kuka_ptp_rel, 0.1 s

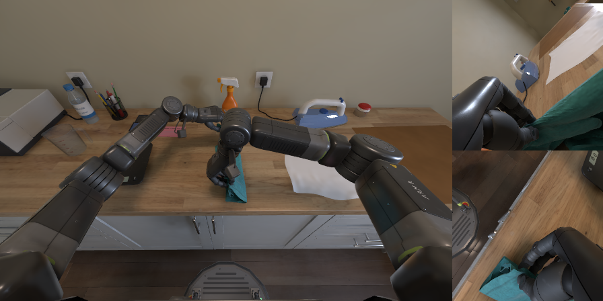R joints 73 20 -78 106 76 -88 -5, 360 -10 1006, 0 -42 -91, 4 91 -42, 1, tips 16 42 122, 21 58 125, 4 57 124, -13 53 122, -28 55 109. L joints 60 20 -53 60 106 -54 -72, 604 11 1019, 23 -43 -88, -10 88 -46, 0, tips 14 -37 125, 18 -53 126, 3 -53 126, -13 -47 122, -28 -49 110. Torso joints 390. Base. Head 0 48. Camera 73 1 1481, 67 0 -74, 0 -100 0

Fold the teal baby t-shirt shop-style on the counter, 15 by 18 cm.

R: PTP_REL {A1 -0.11, A2 1.27, A3 0.68, A4 0.91, A5 0.46, A6 0.27, A7 -0.47}
R: GRIP(0.0)
L: PTP_REL {A1 0.87, A2 -0.51, A3 -0.78, A4 0.29, A5 -1.17, A6 0.24, A7 2.08}
L: GRIP(0.0)
